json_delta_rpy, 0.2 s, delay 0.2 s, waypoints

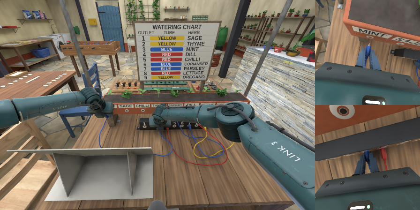R 637 -15 42, 45 0 -89, 2 -100 1, 13. L 636 272 142, 49 2 -87, 2 -100 -1, 13. Base. Head 0 35. Camera 111 -1 579, 82 0 -57, 0 -100 0

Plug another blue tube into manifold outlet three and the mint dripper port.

{"right": {"position": {"x": 12.4, "y": -0.4, "z": -0.3}, "rotation": {"roll": 0.1, "pitch": -2.3, "yaw": 0.7}, "grip": 0.00}, "left": {"position": {"x": 4.0, "y": 0.7, "z": -3.9}, "rotation": {"roll": -0.1, "pitch": 0.3, "yaw": 0.0}, "grip": 0.00}, "base": {"forward": 1.0, "left": 0.0, "turn_left": 0.0}}
